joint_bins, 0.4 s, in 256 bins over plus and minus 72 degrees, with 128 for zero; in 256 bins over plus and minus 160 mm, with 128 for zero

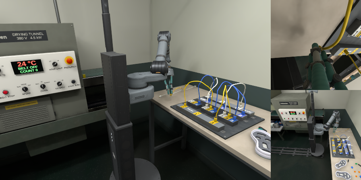R joints 15 -62 41 112 -33 68 -29, 397 67 923, -19 -50 -85, 93 -38 1, 16. Torso joints 793. Base. Camera -355 -874 1385, 39 86 -34, 90 -43 -5

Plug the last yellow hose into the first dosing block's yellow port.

158 106 111 150 97 108 190 0 128 128 128 128
